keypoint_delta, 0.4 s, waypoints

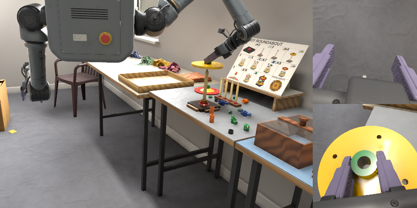R 282 237 1440, -64 65 41, 54 0 84, 37. L -734 546 1608, -12 97 20, 99 11 7, 94. Base. Camera 1300, 1 32 95, 100 -4 0

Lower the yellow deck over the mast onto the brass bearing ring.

R501632499519500531479500470 L500500500 B500500500
